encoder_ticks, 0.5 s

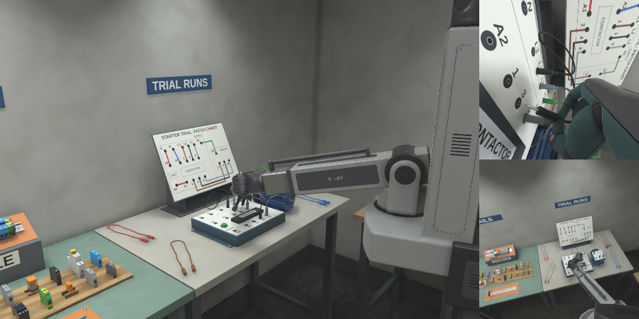R joints -1 77 75 -69 -65 34, 648 -173 98, -24 -76 -61, 91 -39 12, 0, tips 18 40 103, 20 53 103, 7 33 76, -8 29 69, -17 31 61. Torso joints 704. Base. Camera 34 1213 667, 41 -88 -26, -91 -42 -1
2033,2923,75,1265,1311,2436,0,18,40,103,20,53,103,7,33,76,-8,29,69,-17,31,61,704,0,0,2048

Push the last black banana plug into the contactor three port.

2042,2909,72,1246,1329,2501,0,18,43,102,21,49,101,7,33,76,-8,29,67,-16,31,62,704,0,0,2048
